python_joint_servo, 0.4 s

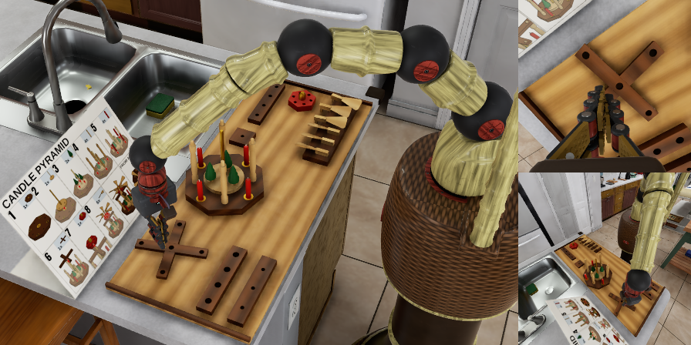R joints -24 46 26 61 0 46 60, 691 301 80, 0 0 -100, -58 -81 0, 0. Torso joints 424. Base. Camera 94 1247 1385, 24 -67 -70, -94 -34 0
arm.servo_j([-0.425, 0.797, 0.460, 1.066, 0.003, 0.807, 1.043])
arm.gripper.move(0.000)
torso.move(0.424)
base.move(0.000, 0.000, 0.000)

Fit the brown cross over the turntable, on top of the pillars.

arm.servo_j([-0.412, 0.800, 0.480, 1.081, 0.002, 0.771, 1.034])
arm.gripper.move(0.040)
